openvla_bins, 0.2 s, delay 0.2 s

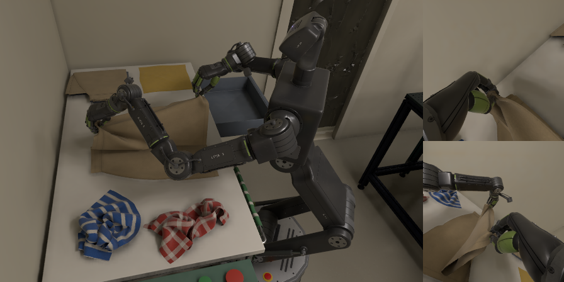R -40 -180 1245, -39 75 54, -88 -12 -46, 0, tips 17 51 120, 21 63 126, 3 57 125, -12 52 122, -28 54 110. L -416 -56 1220, -21 65 73, 98 16 14, 0, tips 14 -49 120, 22 -61 126, 4 -60 126, -13 -54 122, -28 -55 110. Base. Camera 1759, 6 -75 -66

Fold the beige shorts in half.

123 115 132 127 123 134 0 128 128 128 128 128 128 128 128 128 128 128 128 128 128 128 123 116 132 136 123 131 0 128 128 128 128 128 128 128 128 128 128 128 128 128 128 128 128 128 128
